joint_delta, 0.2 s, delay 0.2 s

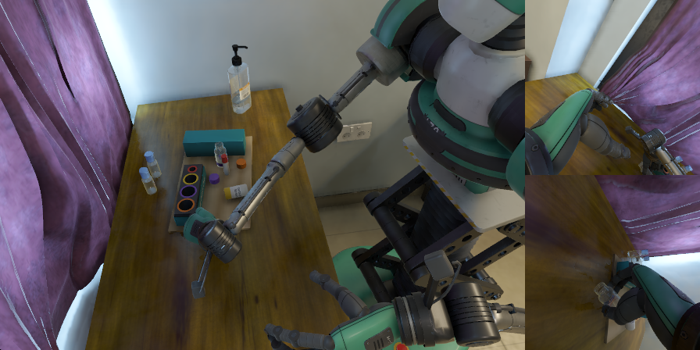R joints 64 -7 -59 41 -1 -107 67, 570 -103 784, -36 -41 -84, 74 -67 1, 28, tips 15 24 124, 23 67 125, 6 67 125, -10 40 58, -21 40 53. L joints -13 21 16 141 41 -47 69, 467 212 999, 55 -78 -31, -82 -58 0, 91, tips 15 6 124, 21 -100 125, 4 -100 125, -12 -101 122, -28 -100 105. Torso joints 237. Base. Camera 548 428 1508, -15 -68 -72, -96 27 -6

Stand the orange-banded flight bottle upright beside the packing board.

R506509491517514488499485t501514497i499493499m500494498r499503498l500501498 L500500500500500500500501t500500501i500499500m500500500r500500500l500500500 B500500500
